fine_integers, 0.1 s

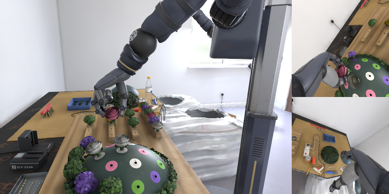R 456 -393 604, 0 0 -100, 100 0 0, 96, tips 15 -12 123, 21 106 124, 4 106 125, -13 107 122, -28 104 102. L 364 538 289, -6 5 -100, -98 -18 5, 37, tips 15 -19 124, 24 -71 125, 6 -71 125, -10 -42 56, -22 -41 51. Base. Camera 71 1004 471, 36 -90 -24, -93 -37 1
45564,-39311,60369,-22192,-22225,-1,9600,1493,-1202,12307,2112,10564,12424,394,10632,12533,-1255,10667,12163,-2814,10436,10223,36398,53849,28856,-24041,20103,1238,3714,1539,-1902,12434,2361,-7096,12509,593,-7135,12524,-1044,-4215,5624,-2178,-4137,5100,0,0,0

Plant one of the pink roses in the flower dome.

45572,-39337,60349,-22198,-22228,-1,9600,1492,-1200,12307,2112,10562,12425,393,10631,12533,-1256,10666,12164,-2815,10434,10224,34803,58333,28043,-24521,19987,1018,2245,1624,-2955,12284,2319,-6544,12409,571,-6675,12411,-1047,-4205,5656,-2133,-4137,5086,0,1,0
